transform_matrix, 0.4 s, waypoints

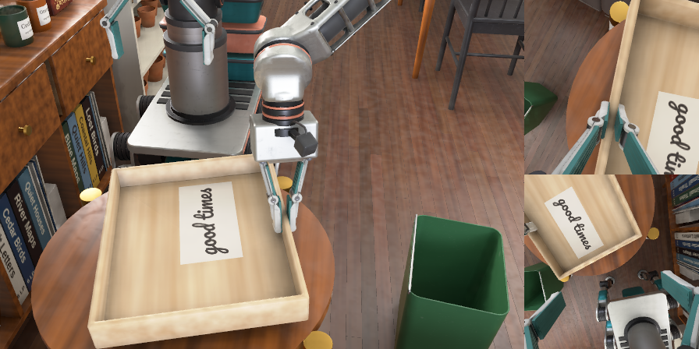R 490 69 276, 0 0 -100, 0 -100 0, 144. L 634 296 69, 21 6 -98, 27 -96 0, 10. Camera 1276 347 648, -79 -11 -60, -14 99 0
right matrix: 1.000 0.000 0.000 0.490 0.000 -1.000 -0.001 0.069 0.000 0.001 -1.000 0.276; gripper: 0.144
left matrix: 0.940 0.271 0.209 0.634 0.264 -0.963 0.060 0.296 0.217 -0.001 -0.976 0.069; gripper: 0.010

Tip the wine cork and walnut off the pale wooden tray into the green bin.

right matrix: 1.000 0.000 -0.001 0.490 0.000 -1.000 0.000 0.069 -0.001 0.000 -1.000 0.276
left matrix: 0.938 0.268 0.221 0.635 0.267 -0.963 0.035 0.295 0.222 0.026 -0.975 0.038; gripper: 0.000
